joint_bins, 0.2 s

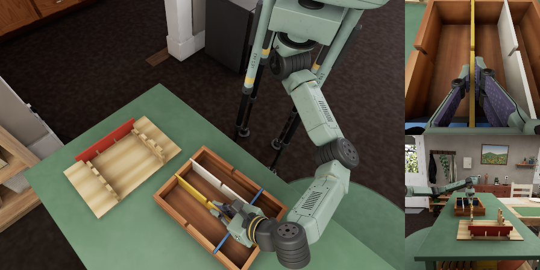R joints -47 76 65 74 63 99 72, 776 -30 904, -20 -72 -67, -96 27 0, 5. Torso joints 618. Camera 986 12 1620, -50 -22 -84, -42 91 1

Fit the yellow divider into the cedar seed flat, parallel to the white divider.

128 128 128 129 128 128 128 40 128
